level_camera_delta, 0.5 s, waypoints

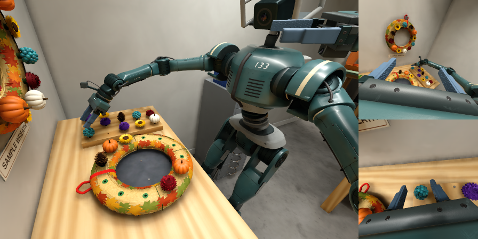R -384 387 594, -55 72 -42, -60 0 80, 60. L 199 3 356, -95 7 30, 29 -12 95, 110. Base. Camera 473, 3 51 86, 100 -5 0

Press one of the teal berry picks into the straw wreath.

R500516500500500500500 L500500500 B500500500
